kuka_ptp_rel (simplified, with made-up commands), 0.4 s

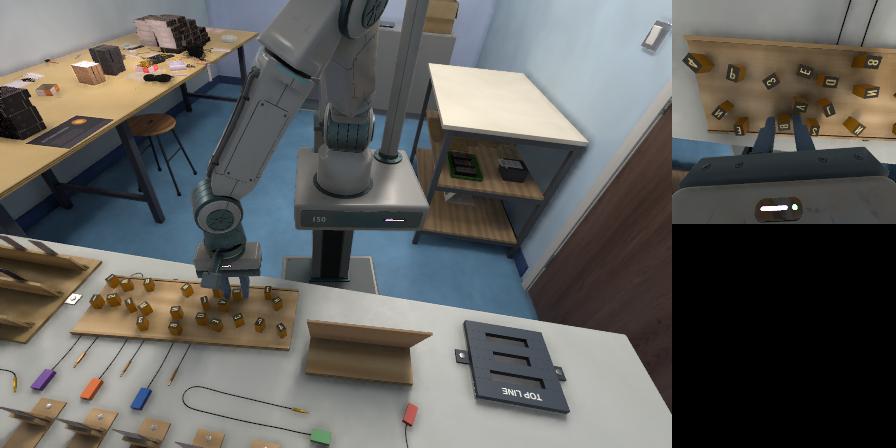R joints 6 35 -35 125 38 31 -72, 390 -238 834, 0 -1 -100, 4 -100 1, 25. Torso joints 495. Base. Camera 793 -91 1381, -74 8 -66, 6 100 6

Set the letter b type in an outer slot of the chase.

PTP_REL {A1 0.32, A2 -0.03, A3 0.20, A4 -0.06, A5 0.15, A6 0.14, A7 -0.28}
GRIP(0.0)
